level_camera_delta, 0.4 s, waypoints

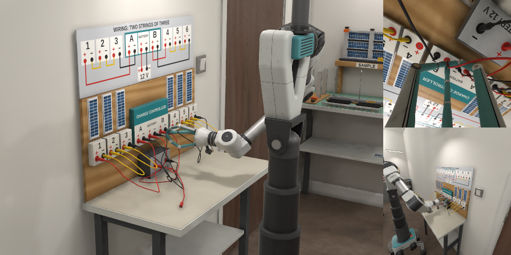R -94 665 2258, -86 4 51, -51 0 -86, 2, tips 0 -7 199, 8 6 199, -4 3 198. Base. Camera 1631, 0 27 96, 100 0 0

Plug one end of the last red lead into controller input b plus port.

R491498507500500500507t500515494i481488491m516490492 B500500500
